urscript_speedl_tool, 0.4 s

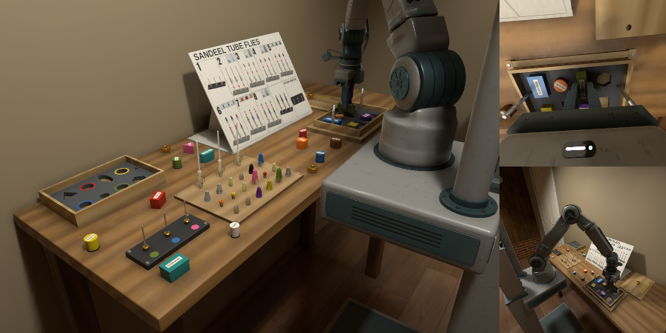R 309 425 1266, 0 100 0, 62 0 79, 16. Base. Camera 480, -1 46 89, 100 3 0

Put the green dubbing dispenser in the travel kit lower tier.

speedl(in_tool([0.000, 0.000, 0.016, 0.00, 0.00, 0.00]), a=5)
rq_move(254)
set_base([0.000, 0.000, 0.000])
